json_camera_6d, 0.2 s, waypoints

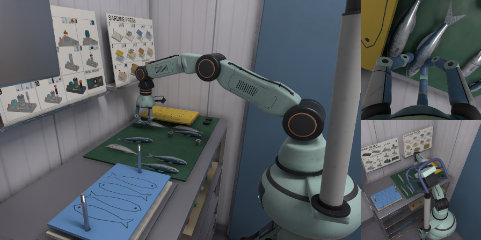R -177 12 1172, -5 93 36, -29 33 -90, 20, tips 0 -25 146, 8 12 142, -6 13 141. Base. Camera 1381, 4 -93 -36
{"arm": {"position": [-0.177, 0.012, 1.172], "rotation": [0.955, 0.150, -0.257, -0.293, 0.332, -0.897], "gripper": 0.020, "thumb": [0.000, -0.025, 0.146], "index": [0.008, 0.012, 0.142], "middle": [-0.006, 0.013, 0.141]}, "base": [0.000, 0.000, 0.000]}

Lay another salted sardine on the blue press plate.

{"arm": {"position": [-0.177, 0.004, 1.148], "rotation": [0.842, 0.230, -0.488, -0.537, 0.276, -0.797], "gripper": 0.005, "thumb": [0.000, -0.010, 0.140], "index": [0.005, 0.003, 0.138], "middle": [-0.005, 0.003, 0.138]}, "base": [0.000, 0.000, 0.000]}
